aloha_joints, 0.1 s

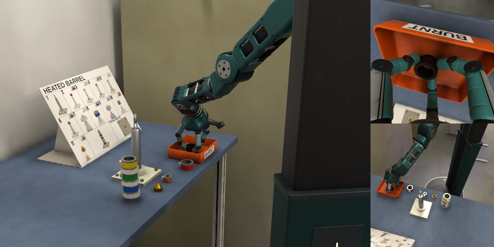R joints -35 39 27 -53 -64 -64, 560 215 26, 24 3 -97, -58 80 -12, 40, tips 0 -34 152, 16 9 147, -29 17 152. Torso joints 840. Base. Camera -1011 436 652, 94 -11 -32, -12 -99 0
[-0.605, 0.678, 0.476, -0.930, -1.124, -1.115, 0.27, 0.000, -0.034, 0.152, 0.016, 0.009, 0.147, -0.029, 0.017, 0.152, 0.840, 0.000, 0.000, 0.000]

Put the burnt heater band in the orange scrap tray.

[-0.604, 0.627, 0.621, -0.897, -1.175, -1.203, 0.37, 0.000, -0.038, 0.152, 0.028, 0.016, 0.150, -0.033, 0.019, 0.152, 0.840, 0.000, 0.000, 0.000]
